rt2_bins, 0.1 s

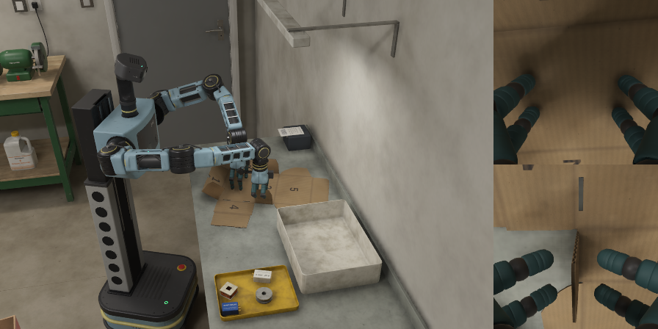R 599 -65 42, 0 0 -100, -4 100 0, 33, tips 18 -25 109, 19 25 109, -19 24 110, -19 -25 110. L 482 62 16, 0 0 -100, 5 100 0, 77, tips 18 47 131, 19 -46 131, -19 -46 131, -19 46 131. Base. Camera 903 -1667 1222, -18 83 -53, 98 20 -2

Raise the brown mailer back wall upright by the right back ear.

0 128 128 128 128 128 128 179 128 128 128 128 128 128 128 128 128 128 128 128 128 128 128 128 128 128 76 128 128 128 128 128 128 128 128 128 128 128 128 128 128 128
